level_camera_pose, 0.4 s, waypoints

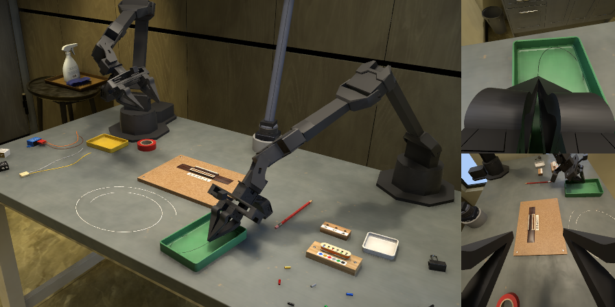R -221 400 1200, 69 63 -36, -52 8 -85, 66. L -25 576 817, -53 71 -47, -65 2 76, 0. Camera 607, 1 41 91, 100 -3 0
R445600550569563464448508415066 L494644454447571453435502576000

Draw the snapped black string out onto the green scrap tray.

R445600550568563464448508415066 L494644454447570453436503576016
